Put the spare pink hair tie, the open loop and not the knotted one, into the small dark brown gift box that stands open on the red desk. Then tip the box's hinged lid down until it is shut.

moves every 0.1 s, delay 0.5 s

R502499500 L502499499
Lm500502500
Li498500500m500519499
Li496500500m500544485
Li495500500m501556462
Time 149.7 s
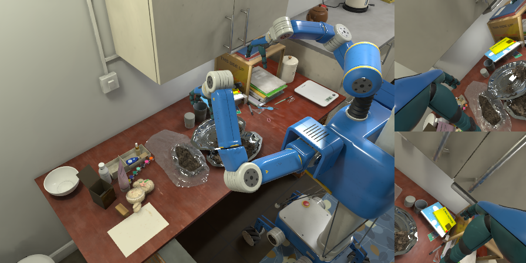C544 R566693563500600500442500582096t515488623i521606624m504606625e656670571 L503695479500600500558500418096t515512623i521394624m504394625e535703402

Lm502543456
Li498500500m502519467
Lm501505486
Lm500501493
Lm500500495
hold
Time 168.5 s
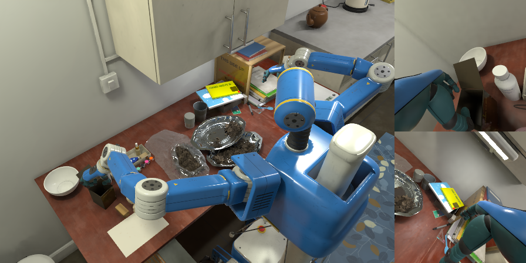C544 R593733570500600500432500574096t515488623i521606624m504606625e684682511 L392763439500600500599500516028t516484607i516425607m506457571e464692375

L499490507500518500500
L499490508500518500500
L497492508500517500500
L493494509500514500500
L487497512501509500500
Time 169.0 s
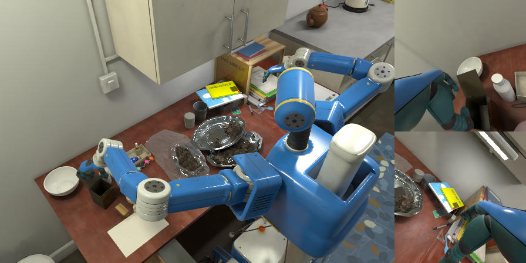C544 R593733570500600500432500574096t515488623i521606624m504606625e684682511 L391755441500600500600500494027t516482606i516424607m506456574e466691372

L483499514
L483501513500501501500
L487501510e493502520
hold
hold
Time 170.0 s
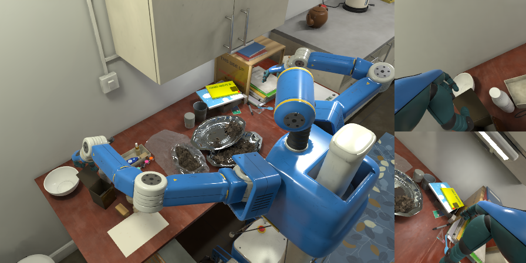C544 R593733570500600500432500574096t515488623i521606624m504606625e684682511 L382752451500600500593500464027t516482606i516424607m506456574e462692380

L500498497500507500500
L499499495500511500500
L498499495501513500500
L498499495501515500500
L498499495500514501500
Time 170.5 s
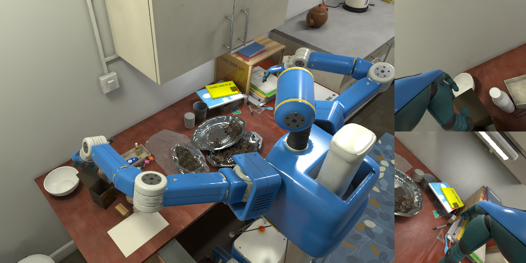C544 R593733570500600500432500574096t515488623i521606624m504606625e684682511 L382752450500600500593500464027t516482606i516424607m506456574e462692380

L499499496500511501500
L500499497500508500500
L501499498500505500500
hold
hold
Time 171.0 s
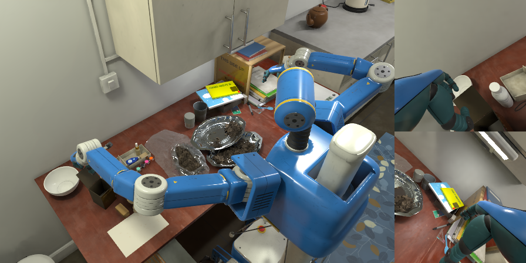C544 R593733570500600500432500574096t515488623i521606624m504606625e684682511 L380752448500600500582500443027t516482606i516424607m506456574e462694378

hold
hold
hold
L502498500
hold
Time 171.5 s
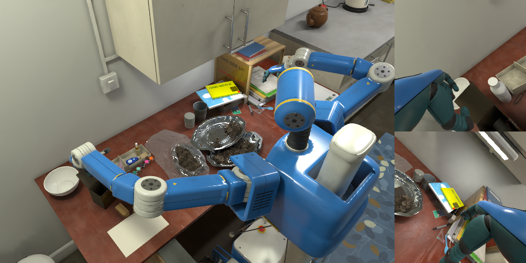C544 R593733570500600500432500574096t515488623i521606624m504606625e684682511 L380752447500600500578500437027t516482606i516424607m506456574e462695378

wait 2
L501499500t499507508i499490512
L501501500500500499500t499511516i499488518
L502503500t499513517
L502504500t501509510
L502504500t500504503i500498501
L503504499
L504504499i500498500
L505504497
L509502494
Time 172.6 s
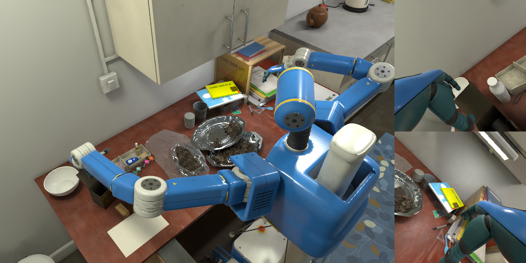C544 R593733570500600500432500574096t515488623i521606624m504606625e684682511 L380753447501600500578499437047t516496624i515412625m506456574e462695378

L513499492
L514494491
L513490492
L513489492
L513490492
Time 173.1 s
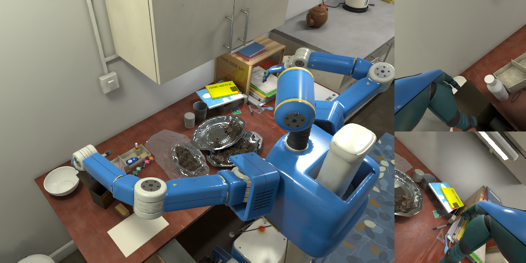C544 R593733570500600500432500574096t515488623i521606624m504606625e684682511 L382756446501600500577499437049t516497624i515409625m506456574e463696376

L514492492
L515493491
L515494490
L516496491
L517498491
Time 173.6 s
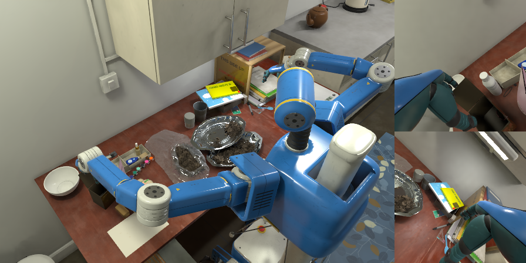C544 R593733570500600500432500574096t515488623i521606624m504606625e684682511 L388752442500600500578500437049t516497624i515409625m506456574e466693369

L517499489
L517499489
L517497490
L516490491
L515483491
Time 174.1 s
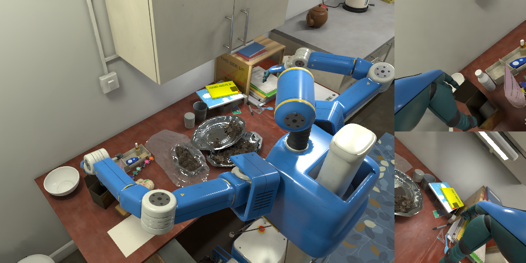C544 R593733570500600500432500574096t515488623i521606624m504606625e684682511 L395751438500600500578500437049t516497624i515409625m506456574e471691362

L517475494
L522472496
L529475500
L535481503
L533486505
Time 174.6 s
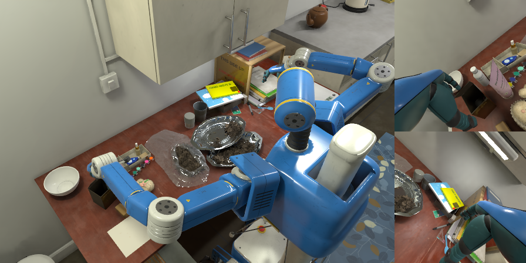C544 R593733570500600500432500574096t515488623i521606624m504606625e684682511 L403747433500600500578500437049t516497624i515409625m506456574e477689355

L525491504
L514495503
hold
hold
hold
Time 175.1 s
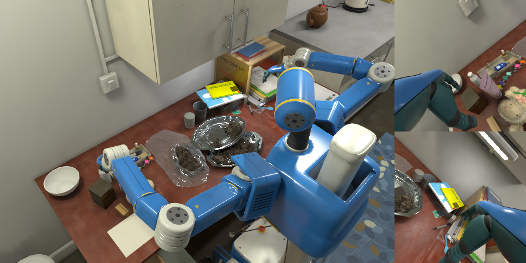C544 R594733570500600500432500574096t515488623i521606624m504606625e684682511 L418736433500600500578500437049t516497624i515409625m506456574e483688348

hold
hold
hold
hold
hold
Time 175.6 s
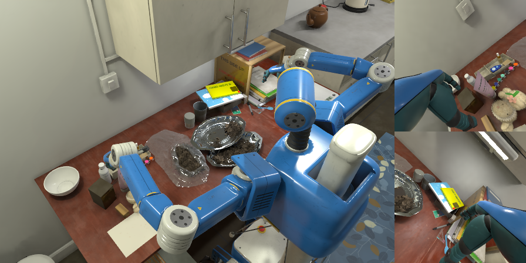C544 R593733570500600500432500574096t515488623i521606624m504606625e684682511 L420736434501600500578500437049t516497624i515409625m506456574e484687348

hold
hold
hold
hold
hold
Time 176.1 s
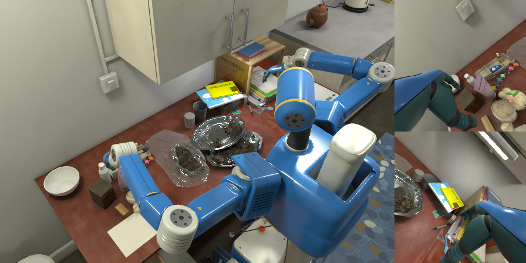C544 R593733570500600500432500574096t515488623i521606624m504606625e684682511 L420736434501600500578499437049t516497624i515409625m506456574e484687348

hold
hold
hold
hold
hold
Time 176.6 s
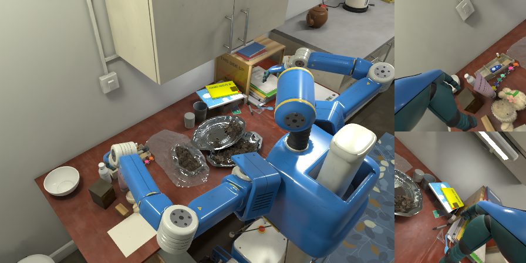C544 R593733570500600500432500574096t515488623i521606624m504606625e684682511 L420736434501600500578499437049t516497624i515409625m506456574e484687348

done
